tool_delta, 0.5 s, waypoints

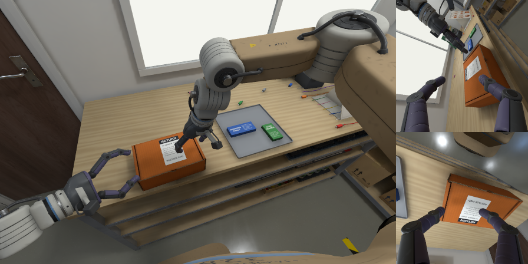R -20 448 347, -21 96 18, -81 -6 -59, 67, tips 0 -42 146, 0 41 147. L -186 418 245, 65 25 72, 18 87 -46, 65, tips 0 41 146, 0 -41 147. Base. Head -17 48. Camera 1414, 0 75 67, 100 0 0

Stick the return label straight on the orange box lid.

R531428471479480534499t500500500i500500500 L501501501500500500501t500500500i500500500 E500500
